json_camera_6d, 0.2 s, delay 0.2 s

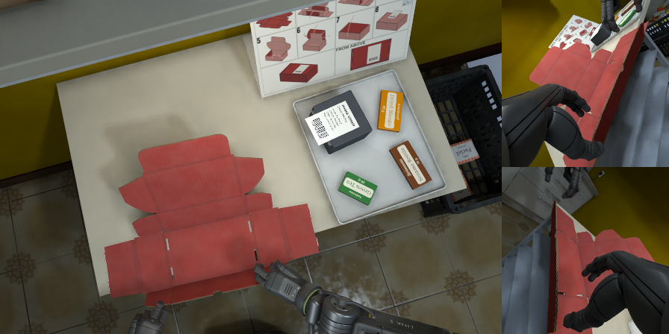R 53 246 919, -9 -6 99, -91 -39 -11, 59, tips 13 3 105, 19 75 105, 5 75 105, -8 34 55, -18 33 50. L -207 341 901, -4 -6 100, -36 93 4, 47, tips 12 -10 105, 20 -69 106, 5 -70 106, -8 -34 56, -17 -33 50. Base. Camera 1052, 0 -21 -98
{"right": {"position": [0.053, 0.246, 0.919], "rotation": [-0.398, 0.917, 0.023, -0.913, -0.394, -0.107], "gripper": 0.059, "thumb": [0.013, 0.003, 0.105], "index": [0.019, 0.075, 0.105], "middle": [0.005, 0.075, 0.105], "ring": [-0.008, 0.034, 0.055], "little": [-0.018, 0.033, 0.050]}, "left": {"position": [-0.207, 0.341, 0.901], "rotation": [0.933, 0.353, 0.063, -0.356, 0.933, 0.044], "gripper": 0.047, "thumb": [0.012, -0.010, 0.105], "index": [0.020, -0.069, 0.106], "middle": [0.005, -0.070, 0.106], "ring": [-0.008, -0.034, 0.056], "little": [-0.017, -0.033, 0.050]}, "base": [0.000, 0.000, 0.000]}

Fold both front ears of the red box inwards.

{"right": {"position": [0.085, 0.272, 0.913], "rotation": [-0.542, 0.837, 0.076, -0.836, -0.527, -0.154], "gripper": 0.060, "thumb": [0.013, 0.003, 0.105], "index": [0.019, 0.075, 0.105], "middle": [0.005, 0.075, 0.105], "ring": [-0.008, 0.034, 0.055], "little": [-0.018, 0.033, 0.050]}, "left": {"position": [-0.218, 0.346, 0.898], "rotation": [0.930, 0.362, 0.055, -0.364, 0.931, 0.028], "gripper": 0.047, "thumb": [0.012, -0.010, 0.105], "index": [0.020, -0.069, 0.106], "middle": [0.005, -0.070, 0.106], "ring": [-0.008, -0.034, 0.056], "little": [-0.018, -0.033, 0.050]}, "base": [0.000, 0.000, 0.000]}
